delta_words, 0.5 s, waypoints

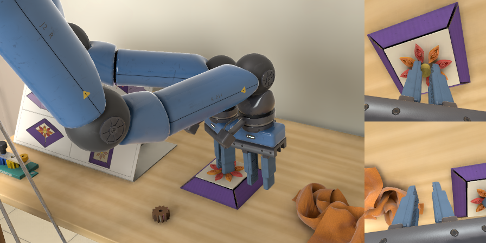R 113 613 889, 5 100 -3, -80 6 60, 25. L 51 665 1028, 1 100 0, -42 0 91, 16. Base. Camera 710, -3 47 88, 100 7 0

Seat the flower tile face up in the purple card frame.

R right 0 L right 1 down 18 close 3 B500500500
